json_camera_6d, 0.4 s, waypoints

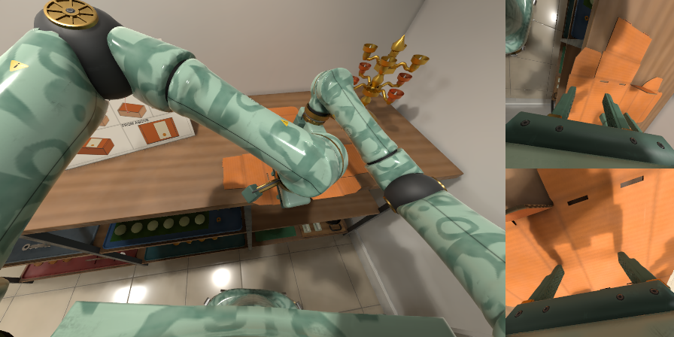R 145 -67 563, -20 60 78, 8 80 -60, 100. L 66 41 432, -6 23 97, -20 -96 21, 50. Base. Head 2 54. Camera 445, 0 -59 -81
{"right": {"position": [0.145, -0.067, 0.563], "rotation": [0.977, 0.051, 0.207, 0.085, 0.799, -0.595], "gripper": 0.100}, "left": {"position": [0.066, 0.041, 0.432], "rotation": [-0.978, 0.179, -0.105, -0.198, -0.956, 0.215], "gripper": 0.050}, "base": [0.000, 0.000, 0.000], "head": [0.035, 0.942]}

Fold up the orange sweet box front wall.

{"right": {"position": [0.138, -0.057, 0.582], "rotation": [0.970, 0.004, 0.244, 0.142, 0.805, -0.576], "gripper": 0.100}, "left": {"position": [0.077, 0.071, 0.435], "rotation": [-0.990, 0.112, -0.084, -0.127, -0.970, 0.205], "gripper": 0.050}, "base": [0.000, 0.000, 0.000], "head": [0.033, 0.942]}
